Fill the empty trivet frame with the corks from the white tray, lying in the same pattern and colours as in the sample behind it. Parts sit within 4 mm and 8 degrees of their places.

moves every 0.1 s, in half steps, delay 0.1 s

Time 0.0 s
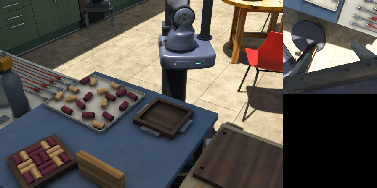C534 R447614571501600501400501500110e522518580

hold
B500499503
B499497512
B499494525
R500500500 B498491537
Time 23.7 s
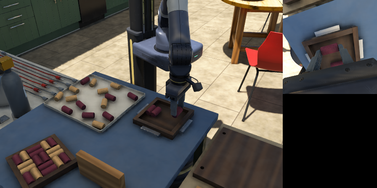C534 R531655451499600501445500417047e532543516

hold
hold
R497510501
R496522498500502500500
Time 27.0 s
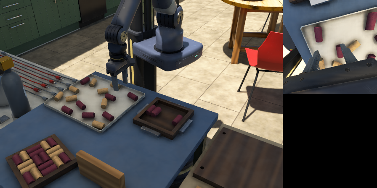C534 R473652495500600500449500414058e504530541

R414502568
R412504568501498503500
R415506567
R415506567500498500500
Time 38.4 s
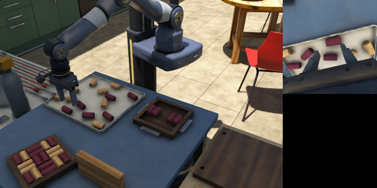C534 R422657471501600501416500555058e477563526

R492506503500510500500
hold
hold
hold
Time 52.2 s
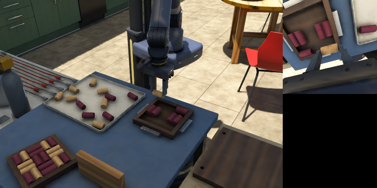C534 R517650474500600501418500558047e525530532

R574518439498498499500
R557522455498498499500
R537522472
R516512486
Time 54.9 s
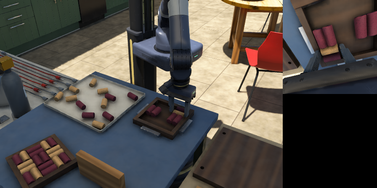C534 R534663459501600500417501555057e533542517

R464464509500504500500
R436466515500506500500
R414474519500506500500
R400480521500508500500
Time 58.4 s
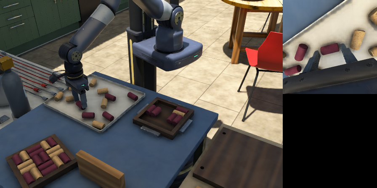C534 R433664480501600500434501575058e480555529

R502498501500500500485
hold
hold
hold
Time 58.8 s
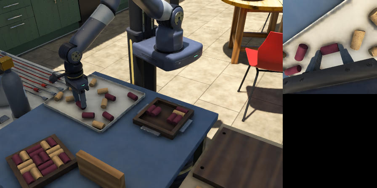C534 R433664479501600500434501575047e480555529

hold
R502498501500500500495
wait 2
R502482501
R504462500
R519452494500498500500
R539452486500496500500
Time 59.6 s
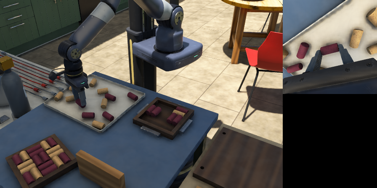C534 R433660479501600500434501575047e481553530

R563458473500494500500
R582466463500492500500
R590478460501492498500
R592484459501494498500
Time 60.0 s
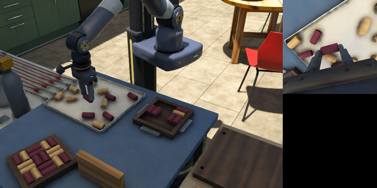C534 R445652474501600500431501572047e489546529

R592488459500494500500
R592490459500492500500
R592494459500492500500
R592496459500492500500
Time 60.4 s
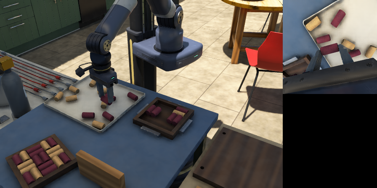C534 R465649465501600500427500568047e500543526

R592500459498492499500
R592502459499494497500
R592502459501494498500
R592504459500492500500
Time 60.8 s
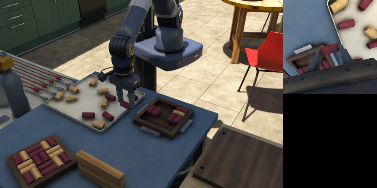C534 R486649455501600500423500564047e510543521

R592506459498492499500
R591508461498492499500
R591512461500494500500
R586516463500494500500
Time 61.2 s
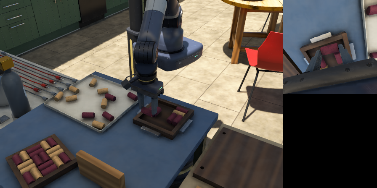C534 R506650446501600500420500560047e519546516

R564520472498494499500
R540520482498494499500
R520512492
hold
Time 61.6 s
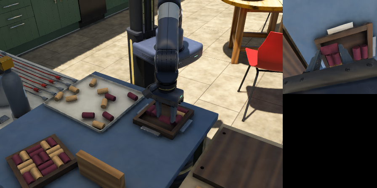C534 R520655440500600500417500556047e526551511

R501498503
hold
hold
hold
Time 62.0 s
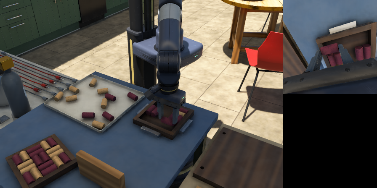C534 R521655439501600500417500556047e527551510

R498498504
hold
R496500503
hold
R499498502
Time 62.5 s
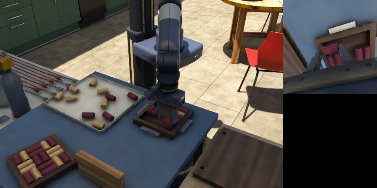C534 R521655439501600500417500556047e526551510

hold
R499504502
R499516502
R496526503
R499528502
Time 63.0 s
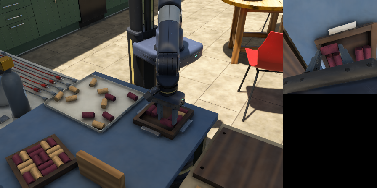C534 R520658440501600500417500556047e526552510

R500524500
R502516501
R502508501
hold
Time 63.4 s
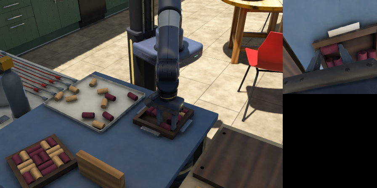C534 R520663439501600500417500556047e526554508

hold
hold
R499498502500500500510
R499498502500500500507
hold
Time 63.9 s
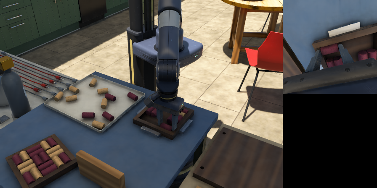C534 R521663439501600500417500556052e526554508

hold
R502492501
R502482501
R487468503500500500503
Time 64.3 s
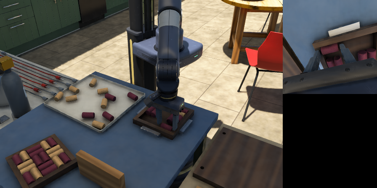C534 R521662439501600500417500556054e526554508

R468460506500498500500
R442462509500496500500
R418470512500494500500
R405480515500494500500
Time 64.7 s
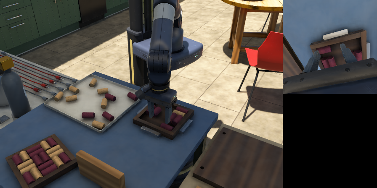C534 R511654440501600500416500554057e523551511

R401486515500494500500
R398490516500494500500
R399496514500496500500
R401500515500496500500
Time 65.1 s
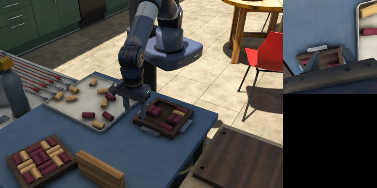C534 R489652443501600500413501550057e512551513

R399504514499494502500
R399508514499494502500
R401514515502494501500
R416518511
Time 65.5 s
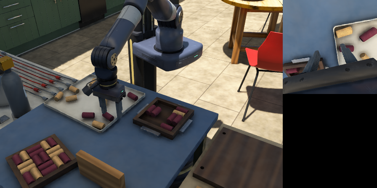C534 R467653446501600500411501546057e501556514

R445522508499496502500
R469518504
R489508504
hold
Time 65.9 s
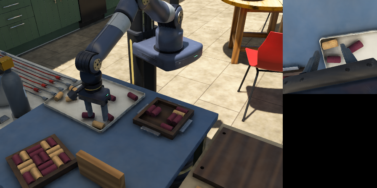C534 R456658447501600501410501544057e493562513

hold
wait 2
R504498502
R504498500
hold
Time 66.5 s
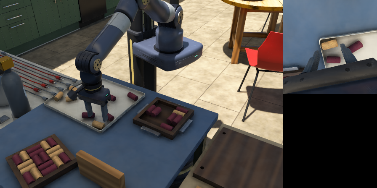C534 R456658447501600500410500544057e493562514

hold
hold
R499516502
R497534501
R497532501
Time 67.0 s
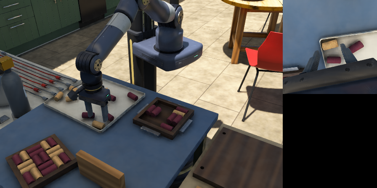C534 R456659447501600500410500544057e493563513

R499518502
R501506503
hold
hold
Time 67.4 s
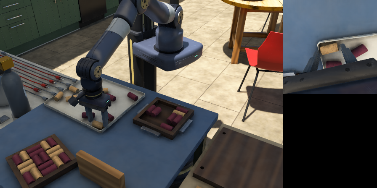C534 R456664447501600501410500544057e492566512

R502498501500500500486
hold
hold
hold
hold
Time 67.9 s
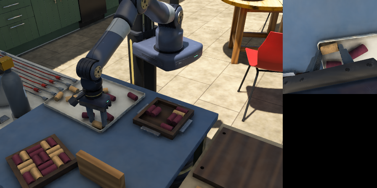C534 R456664447501600501410500544047e492566512

R501500503500498500495
hold
R501500503500500500500
hold
R502496501
R502482501
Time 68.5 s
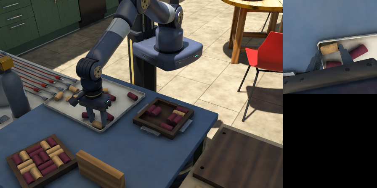C534 R456664447501600500410501544047e492566512

R504464502
R520448501500502500500
R541444498500504500500
R571452498500504500500
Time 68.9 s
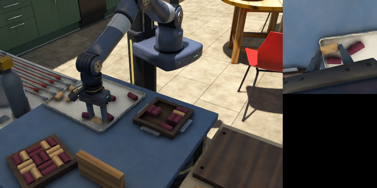C534 R457657447501600500410501544047e494562513

R596464497500506500500
R606476498500506500500
R611484498500506500500
R611492498501504498500
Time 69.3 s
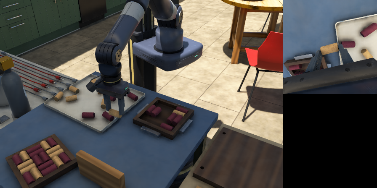C534 R476649446500600500412500548047e505551515

R612498496501504498500
R609504497501506498500
R609506497498506499500
R606514498498506499500
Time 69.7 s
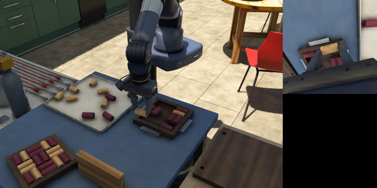C534 R501649445501600501414500552047e517546515

R602520498
R580524498501504498500
R547522499501504498500
R522514500
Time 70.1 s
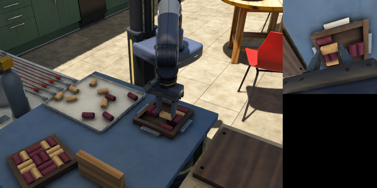C534 R522653444501600500416500555047e527546514

hold
hold
hold
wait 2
R498500504
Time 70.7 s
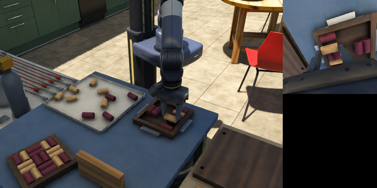C534 R524655444501600501417501555047e528547513

hold
R499498502
hold
hold
R496510503499502502500
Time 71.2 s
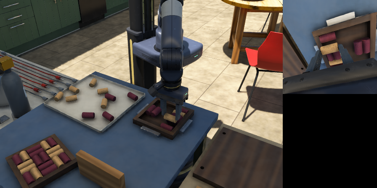C534 R524655444501600501417501555047e528547513

R495522502
R495528502
R497528501
R502522501
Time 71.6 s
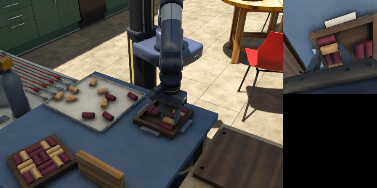C534 R523660445501600500417500556047e528549512

R502512501
R502504501
hold
hold
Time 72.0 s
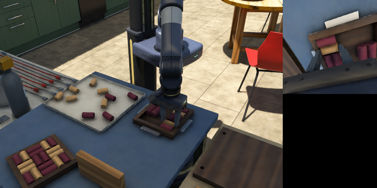C534 R524663444500600500417500556047e528551510

hold
R499500502500500500510
R499500502500500500507
hold
hold
